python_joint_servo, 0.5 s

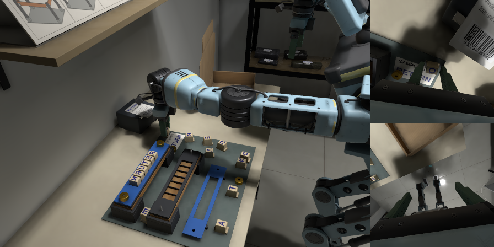R joints 151 34 -81 120 -55 99 -89, 348 -111 276, 0 0 -100, 0 -100 0, 110. L joints 119 16 -91 34 90 -87 -144, 706 250 34, 1 0 -100, 31 -95 0, 40. Torso joints 339. Base. Camera 173 972 694, 43 -69 -58, -87 -49 -4
right.servo_j([2.640, 0.589, -1.406, 2.091, -0.968, 1.726, -1.554])
right.gripper.move(0.110)
left.servo_j([2.083, 0.278, -1.584, 0.588, 1.568, -1.518, -2.520])
left.gripper.move(0.040)
torso.move(0.339)
base.move(0.000, 0.000, 0.000)

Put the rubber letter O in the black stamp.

left.servo_j([2.080, 0.277, -1.584, 0.585, 1.567, -1.516, -2.522])
left.gripper.move(0.021)
